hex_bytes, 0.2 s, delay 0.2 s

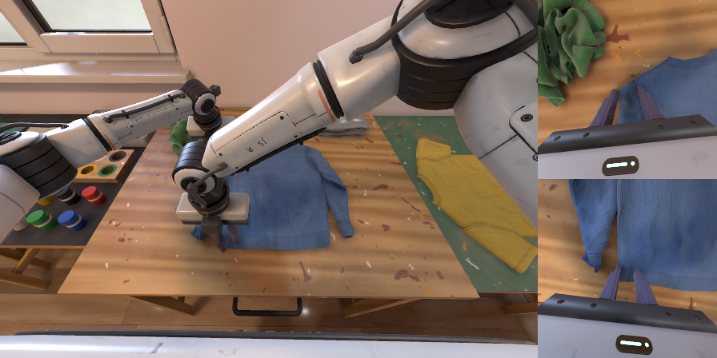R -104 472 196, 0 100 0, 100 0 -1, 30. L -158 466 513, 1 94 35, 100 -1 -1, 46. Base. Camera 1306, 0 77 64, 100 0 0

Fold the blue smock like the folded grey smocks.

800811800808803800D3B803822809800800800BEE800800800
